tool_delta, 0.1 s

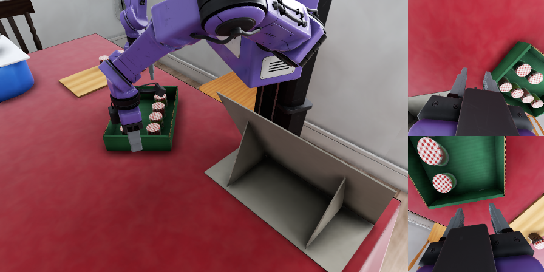R -231 551 984, 0 100 -1, -100 0 2, 60. L -187 529 588, 0 100 0, -35 0 94, 40. Base. Camera 649, 0 66 75, 100 0 0

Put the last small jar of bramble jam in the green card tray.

R450549498500499500500 L500500500 B500500500
